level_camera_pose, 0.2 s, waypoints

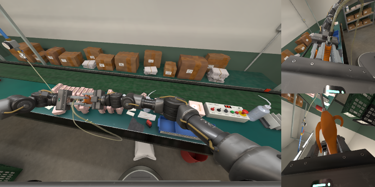R -342 433 370, -99 10 12, -4 58 -82, 55. L -325 407 338, 99 11 3, -4 60 -80, 21. Base. Head 0 46. Camera 738, 0 72 70, 100 0 0
R415608342401510512496558418055 L419602334599511503496560420021 B500500500 E500500

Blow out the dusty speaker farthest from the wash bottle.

R415609342401510511497557418049 L419601335599510503496561421007
